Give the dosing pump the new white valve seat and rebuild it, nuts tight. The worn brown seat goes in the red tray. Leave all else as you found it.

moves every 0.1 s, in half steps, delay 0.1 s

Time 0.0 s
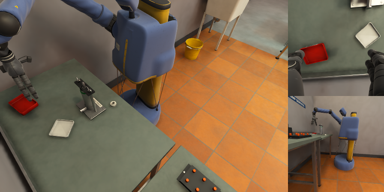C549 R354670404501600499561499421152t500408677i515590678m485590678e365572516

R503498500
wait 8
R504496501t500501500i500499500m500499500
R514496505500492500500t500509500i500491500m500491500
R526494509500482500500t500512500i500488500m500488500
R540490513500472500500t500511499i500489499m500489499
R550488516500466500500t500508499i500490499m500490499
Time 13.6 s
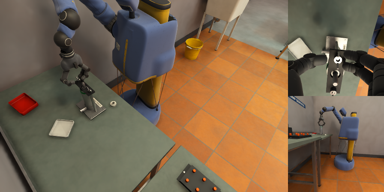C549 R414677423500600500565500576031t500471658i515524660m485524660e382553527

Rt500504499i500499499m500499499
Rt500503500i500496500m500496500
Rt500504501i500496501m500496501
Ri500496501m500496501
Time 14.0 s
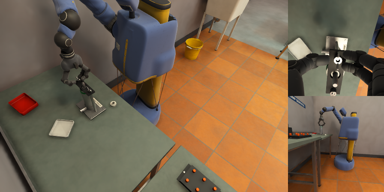C549 R414677423500600500566500576023t500476658i515522659m485522659e382553527

Rt500504500i500495500m500495500
Rt500504500i500495500m500495500
R503500500t500504500i500495500m500495500
Rt500504500i500495500m500495500
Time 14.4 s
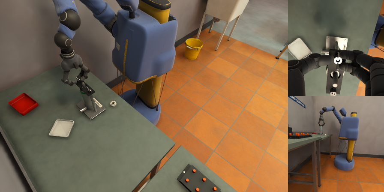C549 R414677423500600500566500576013t500481659i515516660m485517660e382553526

Rt500504500i500499500m500499500
Rt500504500i500501500m500501500
Rt500500498i500498499m500498499
Rt500501497i500496498m500496498
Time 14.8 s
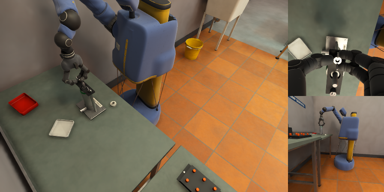C549 R414677423500600500566500576009t500484660i515516660m485516660e382554526

Rt500503496i500494497m500494497
Rt500504498i500495498m500495498
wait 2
R503490500i500495498
R503480500m500495498
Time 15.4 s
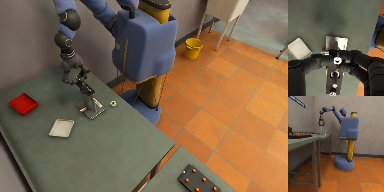C549 R414677423500600500566500576008t500484658i515514660m485514660e382554526

R500466500
R494458501
R480466503
R461484509
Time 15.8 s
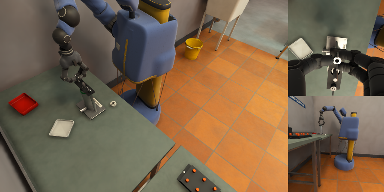C549 R413671424500600500566500576007t500483658i515513659m485513660e383551530

R435514515500502500500e472508522
R418536518e459518520
R412548521500504500500e452524515
R412550521e452526515
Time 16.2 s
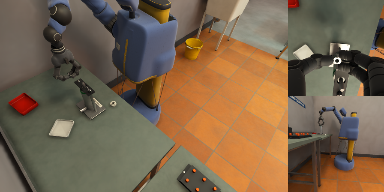C549 R399675427500600500566500575007t500483658i515513659m485513660e375554534

R413550522e454526514
R416554521500502500500e453530511
R420562519e452532505
R426572518499504502500e452538498
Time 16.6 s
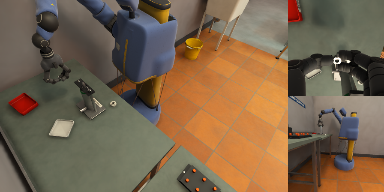C549 R382685431501600500567499574007t500483658i515513659m485513660e368558537

R440582516e453542491
R455590512e454548482
R470598508e451558475
R479602505e433580474
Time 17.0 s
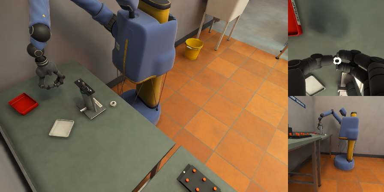C549 R367705434501600500569500573007t500483658i515513659m485513660e356569534

R490596503e435580474
R498586503
R504560501
R506538499
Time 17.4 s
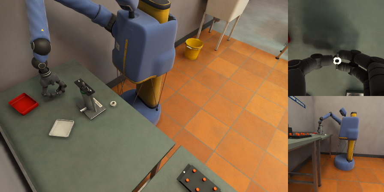C549 R365722434501600500569500573007t500483658i515513659m485513660e347581530

R503520500
R502512501
hold
R503502500
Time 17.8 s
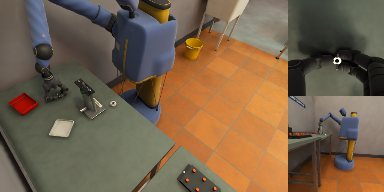C549 R365728434500600499569500573007t500483658i515513659m485513659e345584528

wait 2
R503500500t500502499i500498499m500498499
R503498500t500500501i500499500m500499500
R503496500t500498500i500502500m500502500
Rt500497500i500503500m500503500
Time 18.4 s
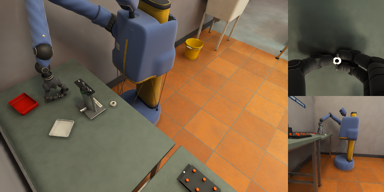C549 R365728434500600499569500573008t500483658i515513659m485513660e345584528

Rt500496500i500504500m500504500
R503496500t500493500i500508500m500508500
R503494500
Rt500497500
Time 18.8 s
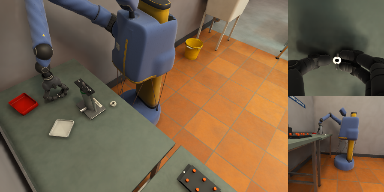C549 R365728434500600499569500573023t500476658i515521660m485521660e345584528

R503492500
R502488501t500498500i500503500m500503500
R500474500t500489502i500511500m500511500
R501458498t500486507i500519512m500519512e512480511
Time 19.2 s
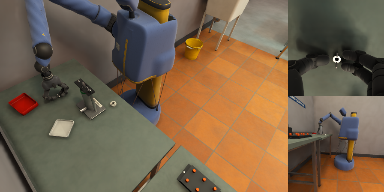C549 R365727435501600499569500573028t500474658i515524660m485524660e346584529

R503434500t500480517i500519517m500519517e522466518
R503414500t500482516i500513513m500513513e526458526
R503400500i500509507m500509507e528454530
R504394498e531454529
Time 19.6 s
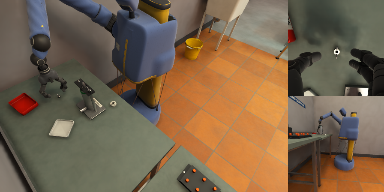C549 R365710434500600499569500573076t500449677i515547676m485547677e351574535

R508392496e535454527
R516392494e539456521
R533398489e543458511
R547404482e546460501
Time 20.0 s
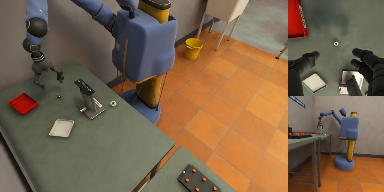C549 R367690434500600499569500573080t500448677i515550678m485550678e357566540

R563418476e545466488
R578432470e545472478
R589448468502502501500
R595460467
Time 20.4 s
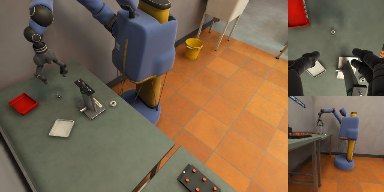C549 R381674429500600499569501573080t500448677i515550678m485550678e367558539

R599466465
R600470463e539490459
R602472464e543490457
R602472464e543492457
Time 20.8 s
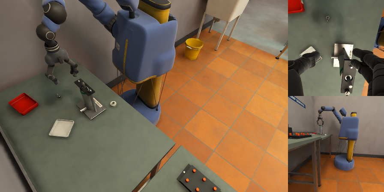C549 R401668422500600500569500572080t500448677i515550678m485550678e376555531

R602472464e544494455
R600472463e546496456
R600472463e549496456
R599476465e549498456
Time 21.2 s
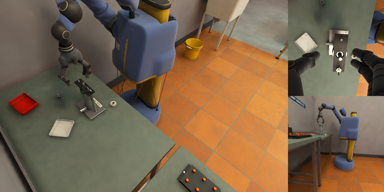C549 R424661413500600500569500572080t500448677i515550678m485550678e390552520

R589494468e540504455
R575518475
R549544483501500498500
R526558491
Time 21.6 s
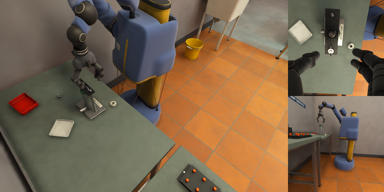C549 R439664408500600501569500572080t500448677i515550678m485550678e397554511

R510554497
R504538501
R503518502
R503506502
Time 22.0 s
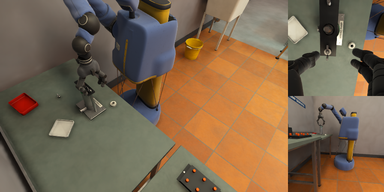C549 R440673408500600501569499572080t500448677i515550678m485550678e394557507

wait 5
R502498501
hold
hold
hold
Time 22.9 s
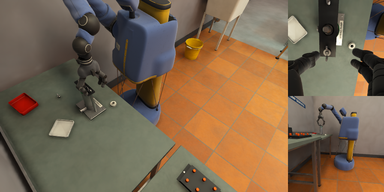C549 R440673408500600501569499572080t500448677i515550678m485550678e393558507

R514494505
R526492509
R531492508497500500500
R530496506
R531498515500500500500e507496500
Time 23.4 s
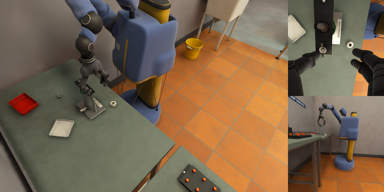C549 R444672409500600500569500572080t500448677i515550678m485550678e394557507

R533500526
R521500547t500503499
R497498559t500504499
R465496549
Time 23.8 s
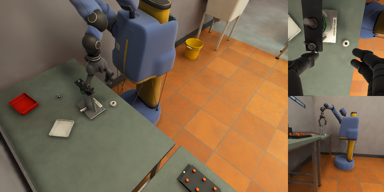C549 R449673415500600499569500572082t500446677i515550678m485550678e392556512

R443496525t500503500
R442498488
R458500455e507506483
R494500439t500497500e531506463
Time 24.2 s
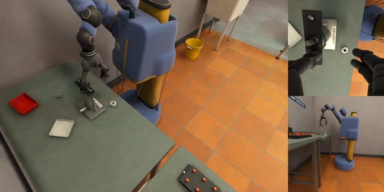C549 R439672418501600499569500572075t500452676i515550678m485550678e387557514

R527498441t500496501
R555498468t500495501
R564496499
R551496536t500499500
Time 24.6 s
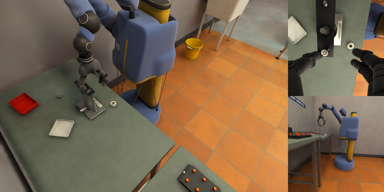C549 R444672409500600500570500572081t500446677i515550678m485550678e395557508

R527498559
R489498561t500503500
R458498546t500504500e460494543
R440498511t500503500e471498526
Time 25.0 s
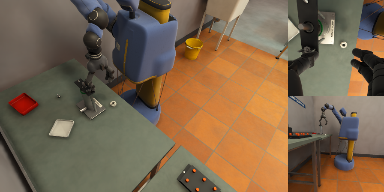C549 R448672418500600499569501572082t500445677i515550678m485550678e391556512

R443498479e488504504
R470500449
R502498438
R538498451t500497499
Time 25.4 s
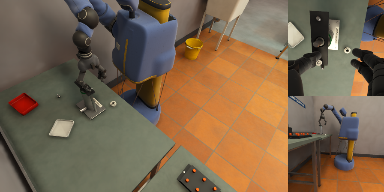C549 R438672414501600500569500572077t500451677i515550678m485550678e390557511

R559498476
R562498512t500498500
R546496542
R513496561t500502500e476492534
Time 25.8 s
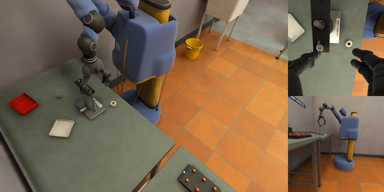C549 R448672411500600500570500572083t500444676i515550678m485550678e394557508

R478498558t500504500e463492545
R448498535t500504500
R437498502t500502500
R451498465
